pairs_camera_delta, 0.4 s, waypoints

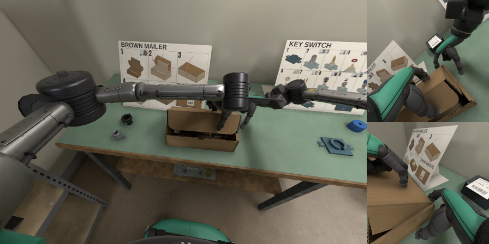R 212 -18 593, -48 76 44, -51 -65 57, 86, tips 15 -4 125, 23 97 125, 6 97 125, -10 41 66, -22 39 60. L 127 -19 499, -3 61 79, -15 78 -61, 75, tips 15 0 124, 24 -89 125, 7 -90 125, -10 -41 66, -21 -39 59. Base. Head 9 43. Camera 1310, -2 -65 -76

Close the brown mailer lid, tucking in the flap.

R: position x=+0 y=+0 z=+0 rotation rx=+0.0 ry=-0.1 rz=+0.0 grip=-1 thumb thumb_x=+0 thumb_y=+0 thumb_z=+0 index index_x=+0 index_y=-2 index_z=+0 middle middle_x=+0 middle_y=+0 middle_z=+0 ring ring_x=+0 ring_y=+0 ring_z=+0 little little_x=+0 little_y=+0 little_z=+0 | L: position x=-1 y=+24 z=+15 rotation rx=+9.9 ry=+1.0 rz=-1.2 grip=-17 thumb thumb_x=+1 thumb_y=-10 thumb_z=+1 index index_x=+0 index_y=+6 index_z=+1 middle middle_x=+0 middle_y=+4 middle_z=+0 ring ring_x=+0 ring_y=+0 ring_z=-1 little little_x=+0 little_y=+0 little_z=+0 | base forward=+0 left=+0 turn_left=+0.0 | head pan=-0.1 tilt=+0.0
